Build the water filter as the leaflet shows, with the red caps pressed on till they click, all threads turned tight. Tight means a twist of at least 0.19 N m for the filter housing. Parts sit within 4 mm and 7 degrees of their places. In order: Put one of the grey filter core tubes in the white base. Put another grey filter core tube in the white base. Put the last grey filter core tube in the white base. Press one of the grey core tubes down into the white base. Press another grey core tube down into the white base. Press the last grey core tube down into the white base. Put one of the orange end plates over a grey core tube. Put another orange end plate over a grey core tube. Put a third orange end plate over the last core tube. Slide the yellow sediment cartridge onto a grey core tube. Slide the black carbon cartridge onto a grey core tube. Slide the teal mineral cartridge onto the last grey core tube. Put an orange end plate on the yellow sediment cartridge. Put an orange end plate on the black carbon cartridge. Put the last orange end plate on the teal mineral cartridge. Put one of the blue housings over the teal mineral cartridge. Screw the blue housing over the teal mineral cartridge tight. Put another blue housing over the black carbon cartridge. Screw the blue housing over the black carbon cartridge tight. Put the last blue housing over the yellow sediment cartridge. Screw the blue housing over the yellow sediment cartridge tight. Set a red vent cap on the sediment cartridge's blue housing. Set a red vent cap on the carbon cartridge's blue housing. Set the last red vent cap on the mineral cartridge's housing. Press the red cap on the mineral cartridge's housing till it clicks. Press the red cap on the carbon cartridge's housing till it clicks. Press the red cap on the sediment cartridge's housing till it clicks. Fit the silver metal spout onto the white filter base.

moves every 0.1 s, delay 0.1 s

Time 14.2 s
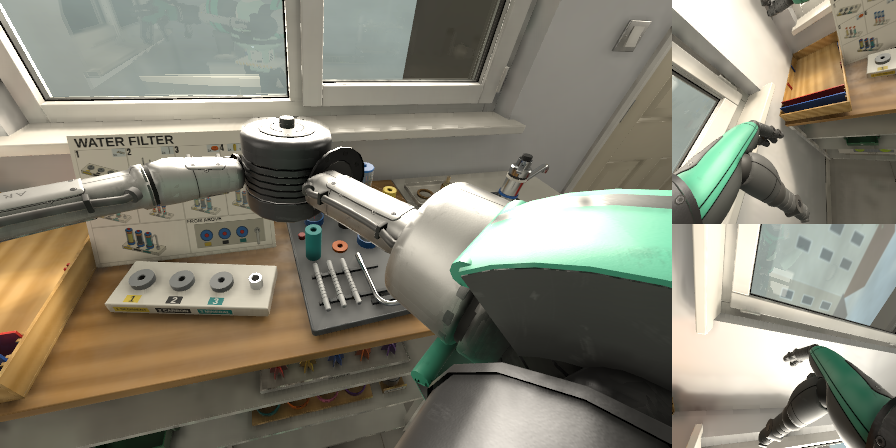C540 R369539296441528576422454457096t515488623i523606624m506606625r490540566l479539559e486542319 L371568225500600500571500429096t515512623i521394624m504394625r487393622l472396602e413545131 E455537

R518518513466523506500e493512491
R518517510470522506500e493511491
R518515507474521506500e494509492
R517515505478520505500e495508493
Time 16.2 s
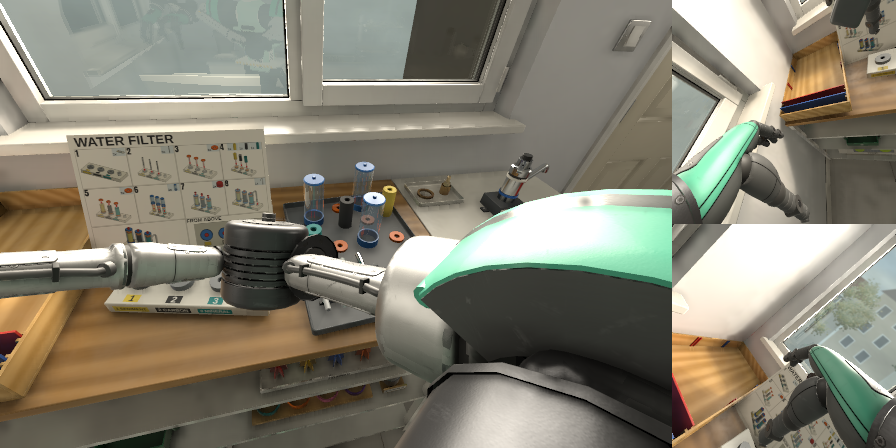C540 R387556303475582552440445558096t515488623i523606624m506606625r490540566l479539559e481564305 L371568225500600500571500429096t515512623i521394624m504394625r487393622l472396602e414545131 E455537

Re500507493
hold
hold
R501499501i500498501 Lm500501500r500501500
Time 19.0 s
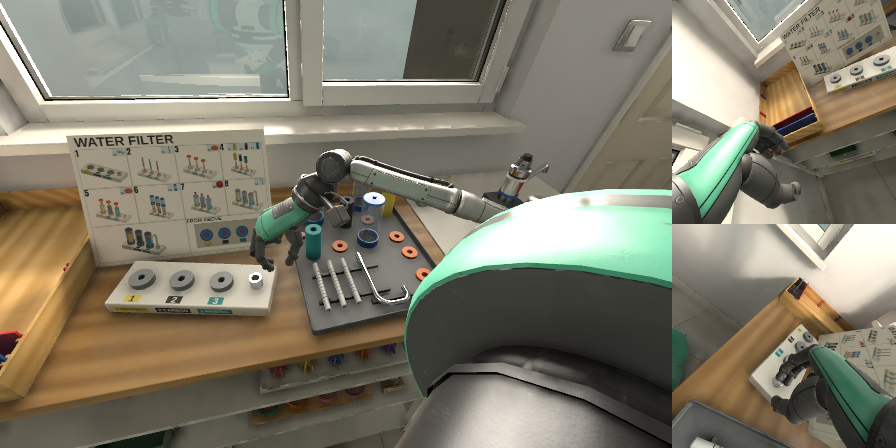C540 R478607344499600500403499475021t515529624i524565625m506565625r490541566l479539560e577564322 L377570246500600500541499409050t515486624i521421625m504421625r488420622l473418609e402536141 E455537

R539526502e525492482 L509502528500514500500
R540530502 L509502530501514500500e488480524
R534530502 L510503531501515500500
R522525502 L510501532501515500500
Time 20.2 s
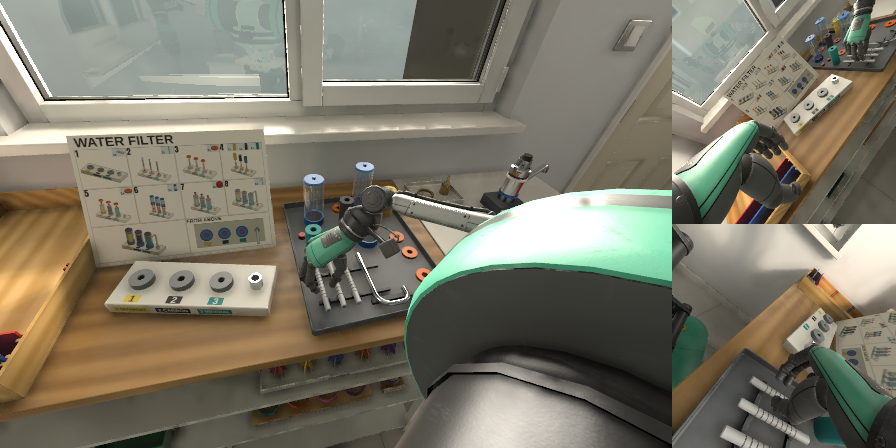C540 R498624346500600500404500474022t515529624i524565625m506565626r490541566l479539560e589564310 L387573280500600499485499401050t515486624i521421625m504421625r488420622l473418609e391515174 E455537

hold
R500500500
hold
R501507499
R502517498
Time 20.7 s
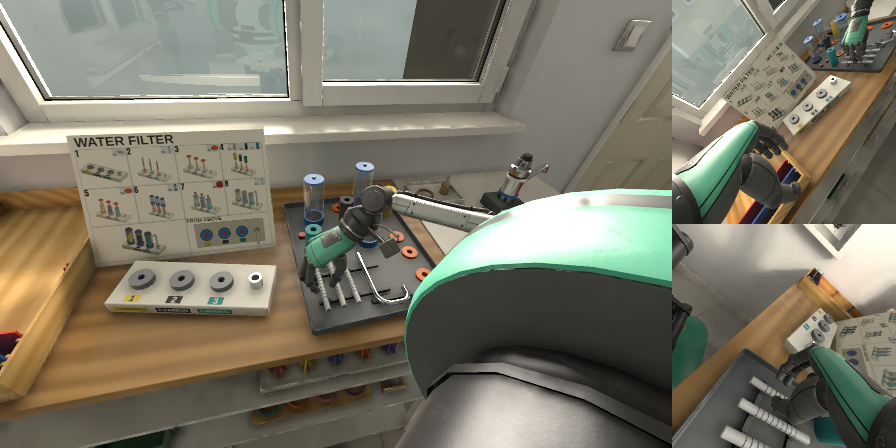C540 R498624346500600500404500474022t515529624i524565625m506565626r490541566l479539560e589564311 L387573281501600499484499401050t515486624i521421625m504421625r488420622l473418609e391515175 E455537

R502522498500500499500
R501518499
R501511500
hold
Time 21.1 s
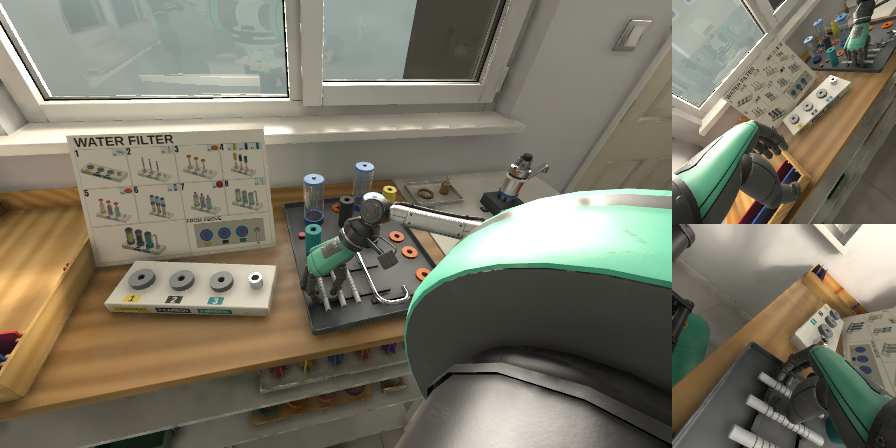C540 R498631346501600499404501474021t515529624i524564625m506565626r490541566l479539560e588566310 L387573280501600499484499401050t515486624i521421625m504421625r488420622l473418609e391515175 E455537

R502505500t500504500i500499501m500496500
Rt500506500i500498501m500495500
Ri500497501m500494500
Rt500505500i500496500m500494500
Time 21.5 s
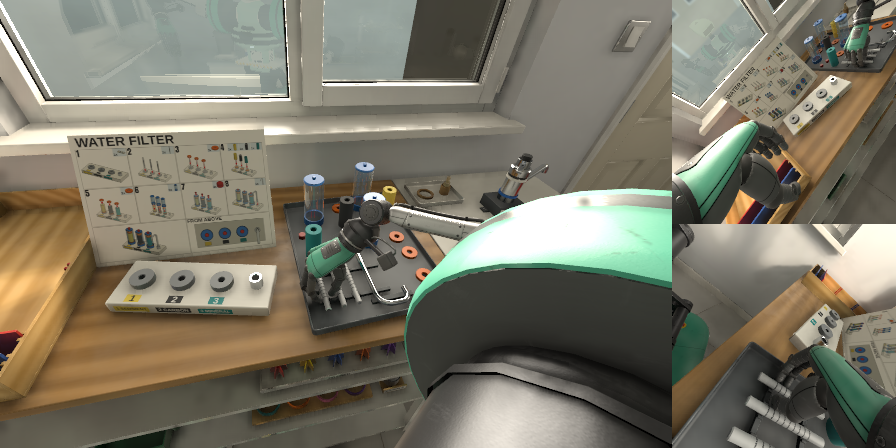C540 R498631346500600500404500474016t515532624i524563625m506562626r490541566l479539560e588566310 L387573281501600499484499401050t515486624i521421625m504421625r488420622l473418609e391515175 E455537

Rt500504500i500495500m500494500
Rt499500500i500494500m500499500
Rm500500499 L501500501
R503507500500500499500t500500499i500493499
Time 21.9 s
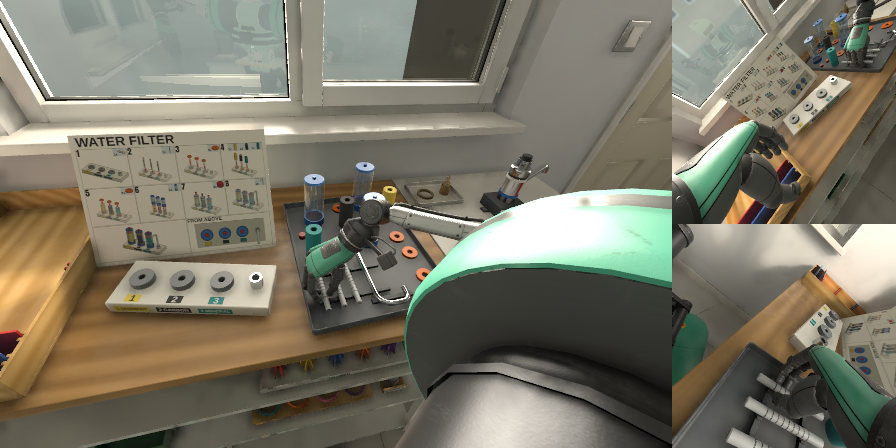C540 R498631346500600500404500474011t515534625i524561626m507558627r490541566l479539560e589566311 L388573281501600499484499401050t515486624i521421625m504421625r488420622l473418609e391515176 E455537

hold
Rt501512497i498493498m499494498r500500499l500500499
Rt502520494i497490496m499490496r500500497l500500497
Rt503526490i497486494m499487494l501500497
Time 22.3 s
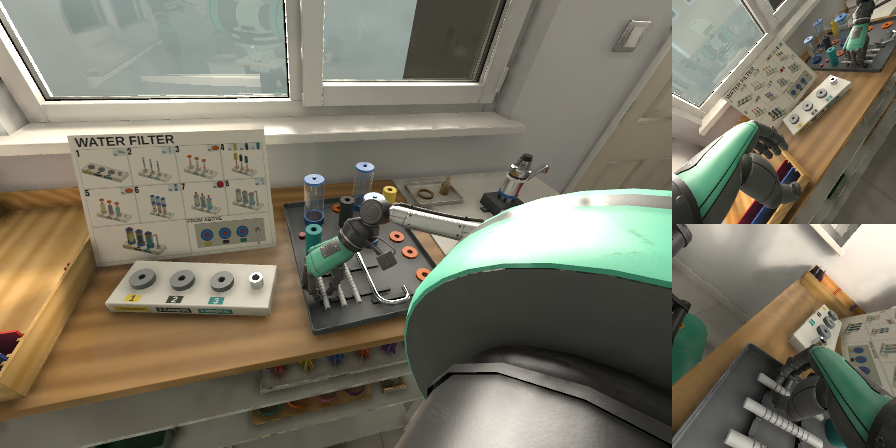C540 R498631346499600500403499474009t515534624i525558626m506558625r490541566l478539560e589566311 L388573280501600499484499401050t515486624i521421625m504421625r488420622l473418609e391515175 E455537

R504507500t503524490r500500497
Rr500500497l501501498
Rt502522491l501500498
Rr500500497l500500498
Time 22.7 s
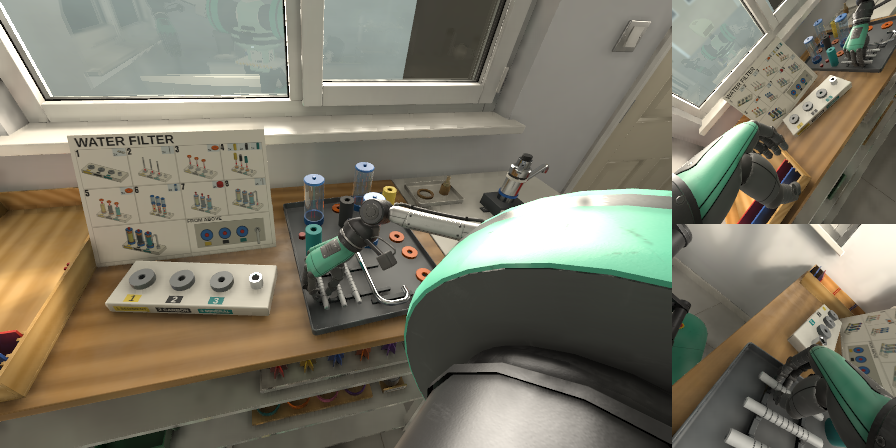C540 R498631346499600500403499474007t515537624i525559626m506558625r491541562l479540556e589566310 L388573280501600499484499401050t515486624i521421625m504421625r488420622l473418609e391515175 E455537

Rl500500498
R501500501500500500500r499500497l500500498
hold
Ri496485494r500501498l500501498
R501501500
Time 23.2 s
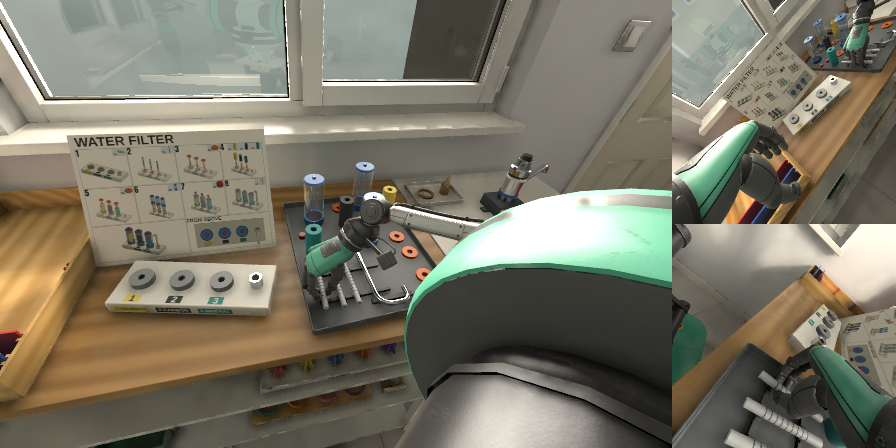C540 R498630346499600499403499474007t515537624i525559626m506558625r490540558l479540553e589567310 L388573280501600499484499401050t515486624i521421625m504421625r488420622l473418609e391515175 E455537

R500500500500500500500
Rr499501499l500501499
hold
hold
Rr500502499
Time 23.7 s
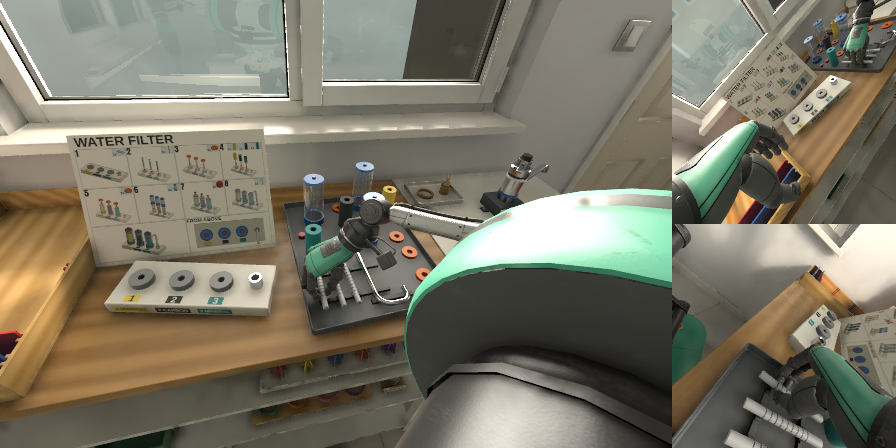C540 R497630346499600499403499474006t515537624i523558626m506558625r490542556l478542551e588567310 L388573280501600499484499401050t515486624i521421625m504421625r488420622l473418609e391515175 E455537

hold
R500500500
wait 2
Rt500511496i499493498m500493497
Rt500501500i500501500m500499500
Rt500499500m500501500
Rt500499500i500502500m500502500
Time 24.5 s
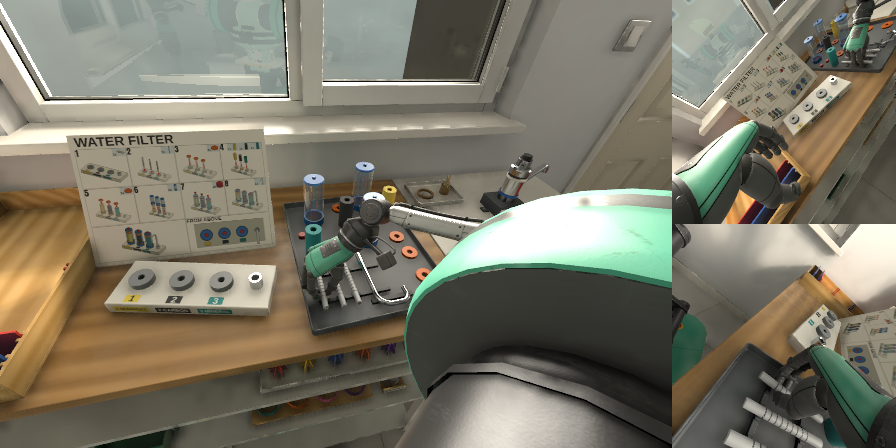C540 R497630346499600500403499474009t515535624i524559626m506558626r490543556l478542551e588567310 L388573280501600499484499401050t515486624i521421625m504421625r488420622l473418609e391515175 E455537

Rt500499500i500502500m500502500
Rt500498500i500503500m500503500
Rt500494500i500505500m500505500r500498503l501498502
Rt500495500r500499503l501497503
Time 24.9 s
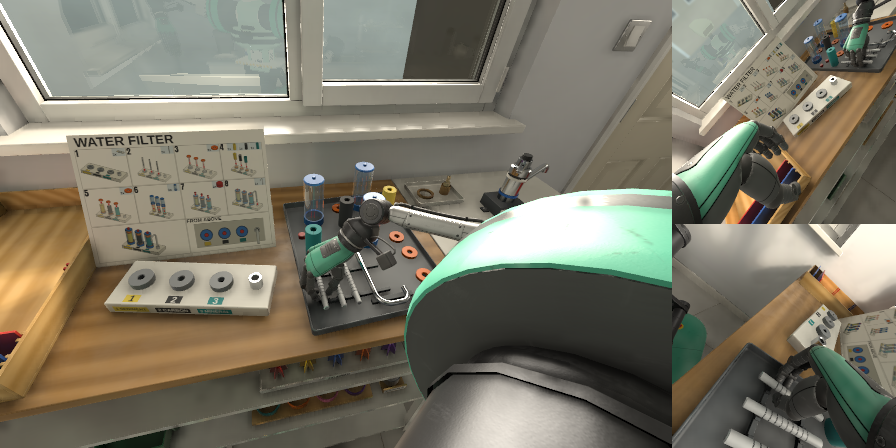C540 R497631346499600499403499474014t515533624i523562626m506561626r490543556l478542551e588567310 L388573280501600499484499401050t515486624i521421625m504421625r488420622l473418609e391515175 E455537

Ri500502500r500498506l500498505
hold
Rl500500503
Rr500500502
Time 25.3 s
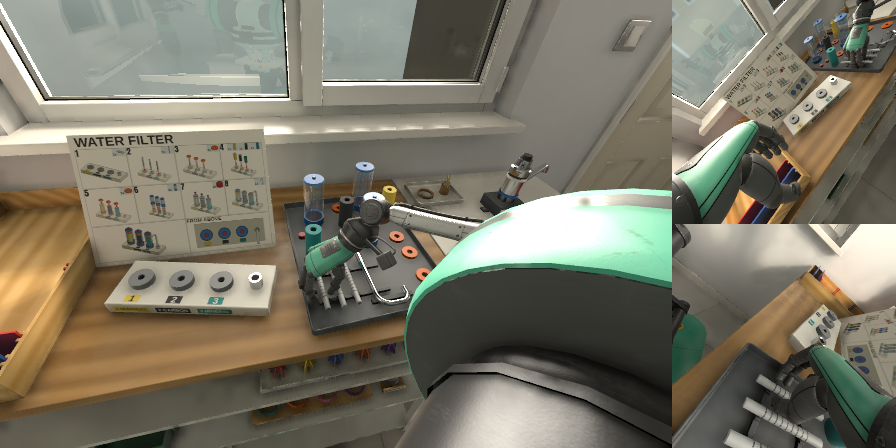C540 R497631346499600499403499474021t515529624i524565626m506565626r490541562l478539556e588567310 L388573280501600499484499401050t515486624i521421625m504421625r488420622l473418609e391515175 E455537

Rr500500502l501500502
Rr500500502
Rr500500502l500500502
R501498500500500499500
R504494499500499498500r500499501l500500501
R505489499r500499501
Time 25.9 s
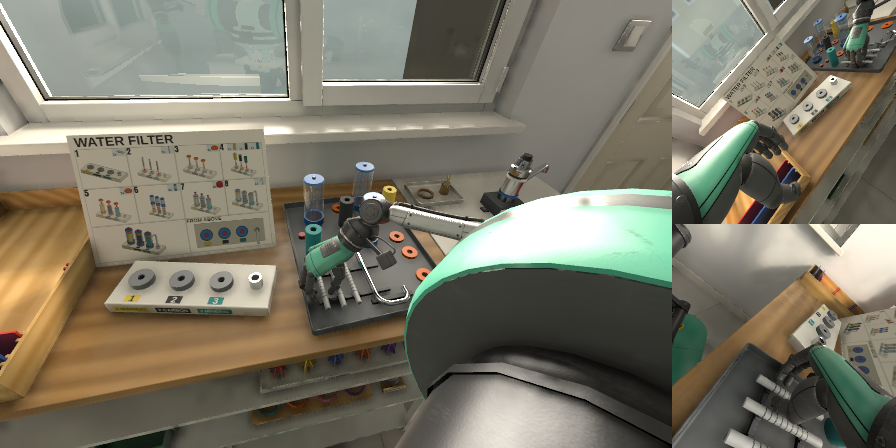C540 R498630346500600499403500474021t515529624i524565626m506565626r490541565l478539559e588566310 L388573280501600499484499401050t515486624i521421625m504421625r488420622l473418609e391515175 E455537

R503486499
R501487500500500499500
R500492500
hold
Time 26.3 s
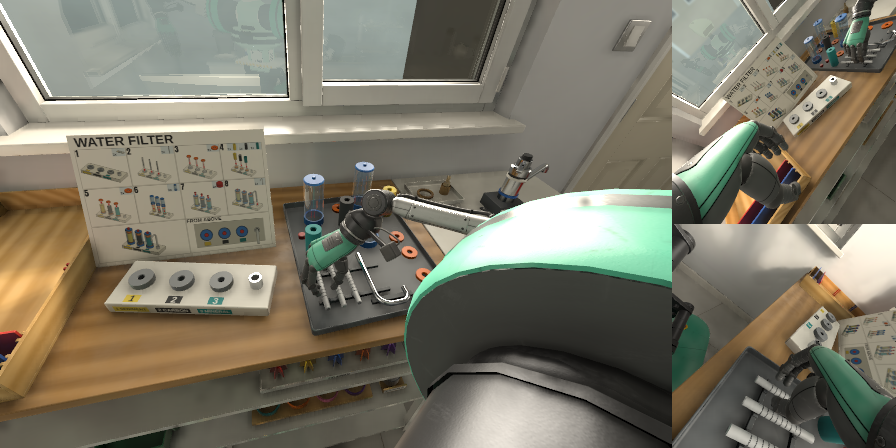C540 R499625346501600500404501474021t515529624i523565626m506565626r490540566l478539560e589565310 L388573280501600499484499401050t515486624i521421625m504421625r488420622l473418609e391515175 E455537

hold
R500500501
R499500503500501501500
hold
hold
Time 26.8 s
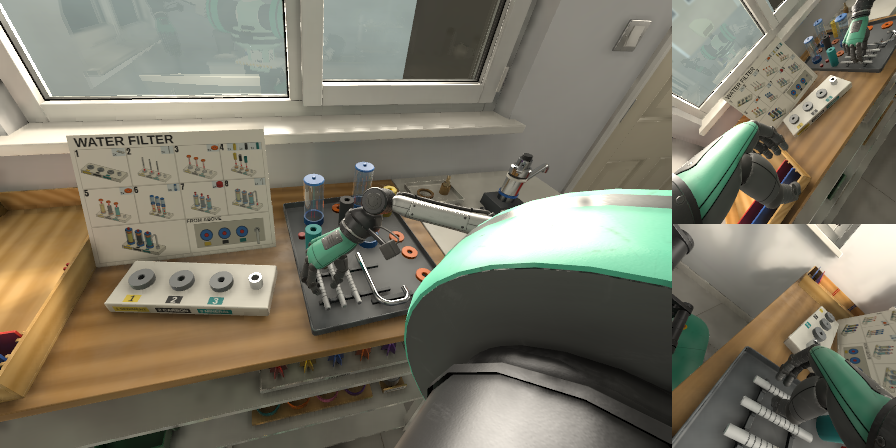C540 R499625346501600500403501474021t515529624i523565626m506565626r490540566l478539560e589564310 L388573280501600499484499401050t515486624i521421625m504421625r488420622l473418609e391515175 E455537

hold
R499509500
R499518500
R499519500
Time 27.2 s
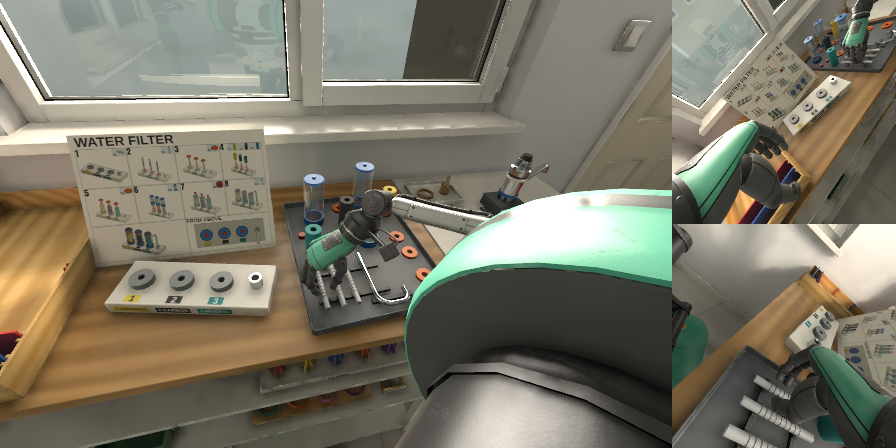C540 R498627346501600499403500474021t515529624i523565626m506565626r490540566l478539560e589565310 L388573280501600499484499401050t515486624i521421625m504421625r488420622l473418609e391515175 E455537

R500513500
R500507499
hold
hold
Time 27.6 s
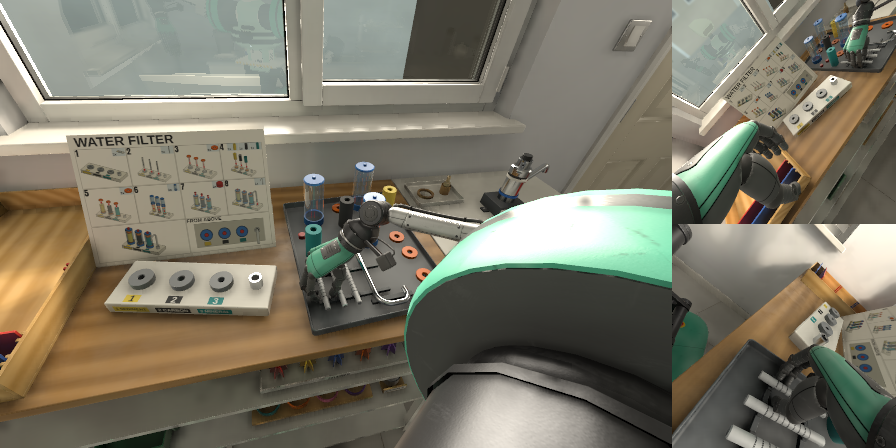C540 R498632346500600500403500474021t515529624i523565626m506564626r490540566l478539560e588567310 L388573280501600499484499401050t515486624i521421625m504421625r488420622l473418609e391515175 E455537

Rt500503500i500498500m500497500
Rt500505500m500494500
Rt500505500
Rt500505500m500494500
Rt500504500m500494500
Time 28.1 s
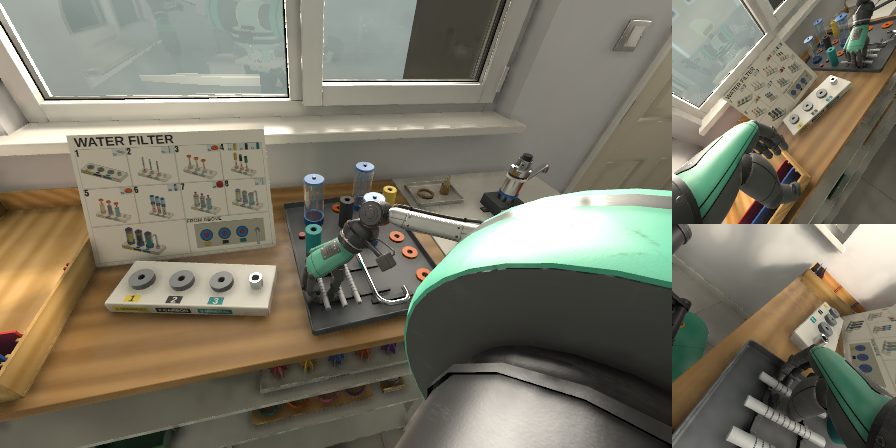C540 R498632346500600500403500474015t515533624i523564626m506560626r490540566l478539560e588567310 L388573280501600499484499401050t515486624i521421625m504421625r488420622l473418609e391515175 E455537

Rt500505500m500494500
Rt500501499i500497499m500498499
Rt501509497i500493498m499495497r500500499l501500499
Rt502518493i499489497m499491495r500500497l501500497
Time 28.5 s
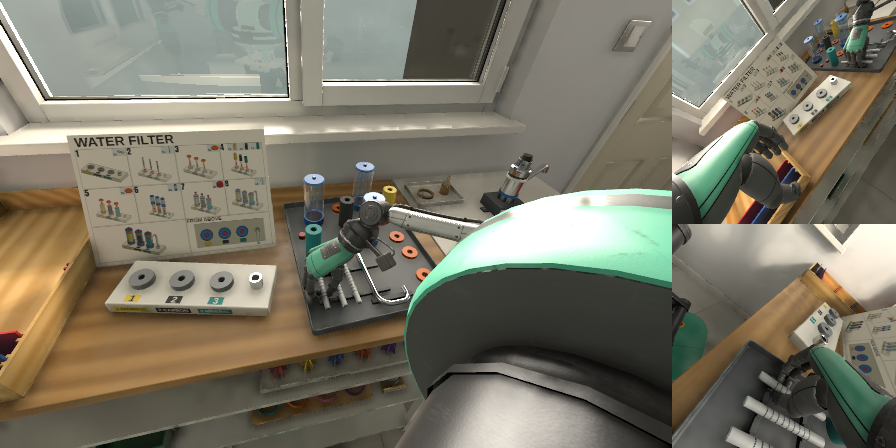C540 R498632346500600500403500474010t515535625i523564626m507557627r490540566l478539560e588567310 L388573280501600499484499401050t515486624i521421625m504421625r488420622l473418609e391515175 E455537

Rt502523490i499487495m499488493
Ri499489496m500490495r500500497l501500497
Rt501511495r500500497l501500497
Rr500500497
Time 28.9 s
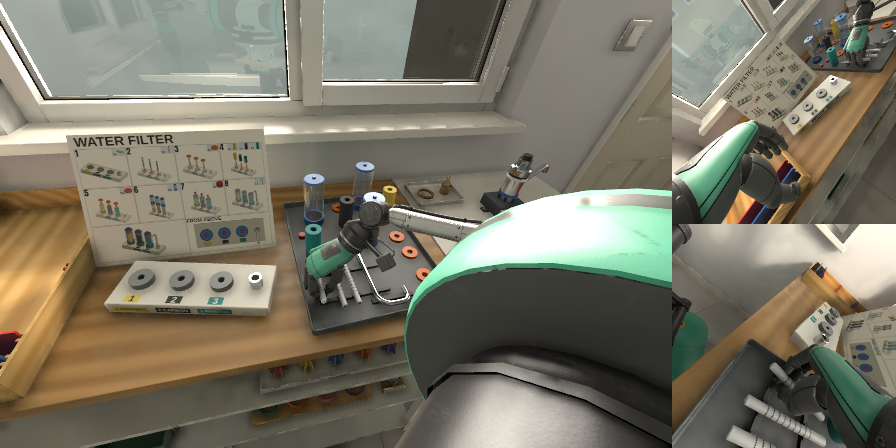C540 R498632346500600500403500475000t517548620i523556623m506550622r490540563l479539557e588567310 L388573280501600499484499401050t515486624i521421625m504421625r488420622l473418609e391515175 E455537

Rt498492505i501501502m500501503r500500504l499500504
Rt498494504
R500499499t498496503i501499501l500500504
Rt498499501i500496500
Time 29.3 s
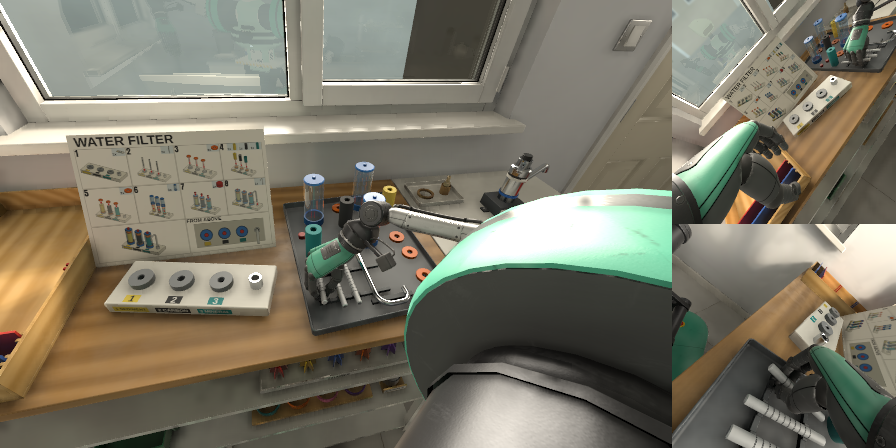C540 R498632346501600500403500475000t517544623i523557625m506550625r490540565l478539558e588567310 L388573280501600499484499401050t515486624i521421625m504421625r488420622l473418609e391515175 E455537

R500500499
Ri500495500
R501500499t499504499i500497499m500497499
Rt500511495i499494497m499494497r500500498l500500498
